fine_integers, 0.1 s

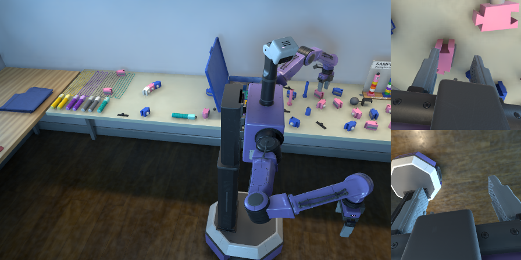R 350 -481 250, 0 0 -100, 0 -100 0, 94. L 448 684 94, 0 -1 -100, -76 -65 1, 49. Base. Camera -20 -1234 1298, -17 74 -65, 98 18 -5
34955,-48125,25026,-31407,0,-10,9400,44751,68406,9356,28456,-13131,-26,4941,0,0,0

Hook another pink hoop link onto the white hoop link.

34960,-48170,24999,-31416,3,-6,9400,44355,71763,9439,28547,-13149,-6,4941,-5,0,5
